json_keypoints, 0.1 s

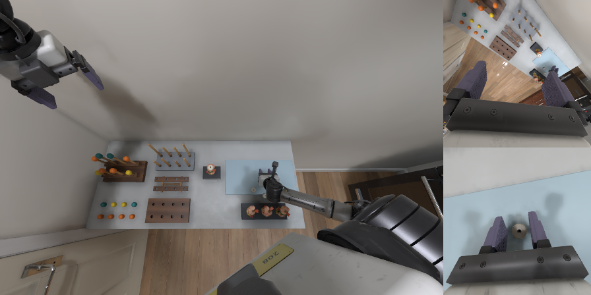R 255 -332 43, 58 -34 -74, -50 -87 0, 38. L 593 134 637, 0 0 -100, 0 -100 0, 94. Base. Head -30 69. Camera 208 -28 925, 31 -18 -93, -50 -86 0
{"right": {"points": [185.4, -291.8, 132.2, 269.3, -307.0, 43.0, 240.5, -357.2, 43.2]}, "left": {"points": [592.8, 133.6, 756.7, 592.8, 76.6, 636.7, 592.7, 190.6, 636.7]}, "base": [0.0, 0.0, 0.000], "head": [-0.526, 1.200]}

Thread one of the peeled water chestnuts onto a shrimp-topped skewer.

{"right": {"points": [185.7, -291.7, 121.6, 268.9, -308.2, 32.4, 241.6, -355.7, 32.5]}, "left": {"points": [592.9, 133.7, 756.8, 592.8, 76.7, 636.8, 592.8, 190.7, 636.8]}, "base": [-0.2, 0.1, 0.000]}
